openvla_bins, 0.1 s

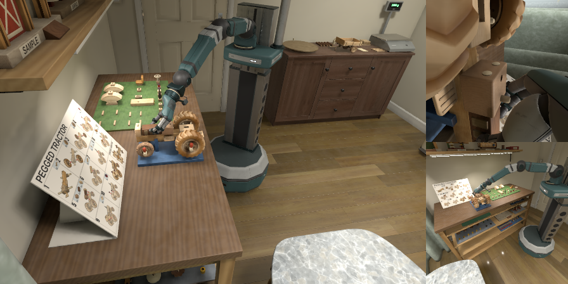R -245 -60 1064, -74 63 21, 27 58 -77, 35, tips 15 21 124, 25 71 125, 6 71 125. Base. Camera 1560, 4 -80 -59

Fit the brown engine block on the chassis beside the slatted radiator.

128 128 128 128 128 128 101 128 125 128 128 131 128 128 130 128 128 128 128
